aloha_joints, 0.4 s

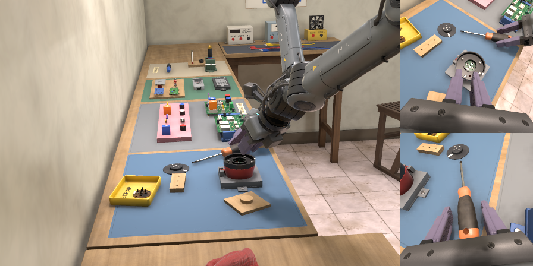R joints 22 36 -112 77 46 -21 -119, 318 -163 21, 70 32 -64, 42 -91 0, 56. L joints 19 47 -79 99 -8 -13 -147, 331 80 115, 31 -63 -71, -89 -45 0, 19. Torso joints 669. Base. Camera 506 1176 544, -5 -94 -33, -100 7 -4
[0.337, 0.818, -1.379, 1.725, -0.132, -0.224, -2.560, 0.20, 0.381, 0.630, -1.960, 1.339, 0.795, -0.373, -2.078, 0.59, 0.669, 0.000, 0.000, 0.000]

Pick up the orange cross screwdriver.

[0.337, 0.818, -1.379, 1.725, -0.132, -0.224, -2.560, 0.63, 0.381, 0.630, -1.960, 1.339, 0.795, -0.373, -2.078, 0.25, 0.669, 0.000, 0.000, 0.000]
